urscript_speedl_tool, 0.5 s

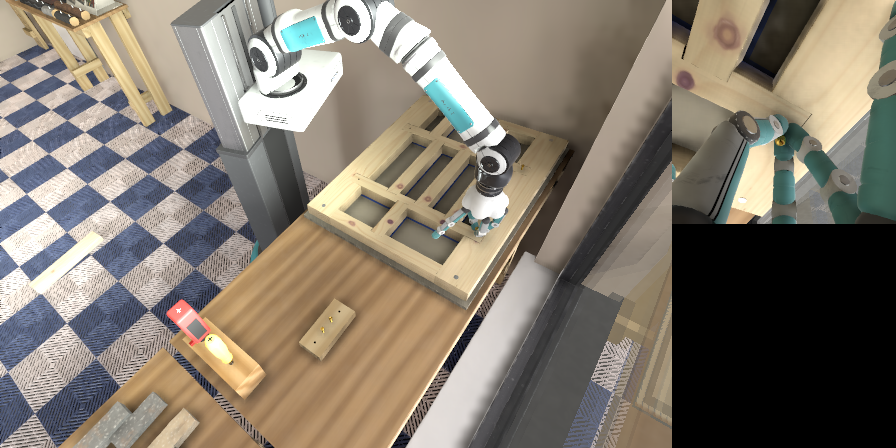R 278 824 628, 0 100 0, 47 0 -88, 0, tips 0 -8 146, 107 -34 135, 4 5 148, -6 8 147, -108 -35 134. Base. Camera 900, -9 77 63, 99 11 0

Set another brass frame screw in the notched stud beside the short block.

speedl(in_tool([0.002, -0.003, 0.016, 0.00, 0.00, 0.00]), a=5)
rq_move(255)
set_thumb([0.000, 0.000, 0.000])
set_index([0.000, 0.000, 0.000])
set_middle([0.000, 0.000, 0.000])
set_ring([0.000, 0.000, 0.000])
set_little([0.000, 0.000, 0.000])
set_base([0.000, 0.000, 0.000])
